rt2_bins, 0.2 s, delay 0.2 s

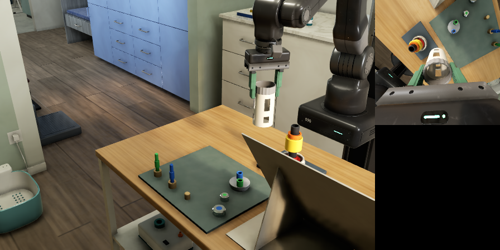R 547 42 250, 0 -1 -100, 88 -48 1, 58. Base. Camera 1340 752 680, -53 -72 -45, -80 60 -3

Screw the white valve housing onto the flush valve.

0 113 145 130 127 128 160 144 128 128 128
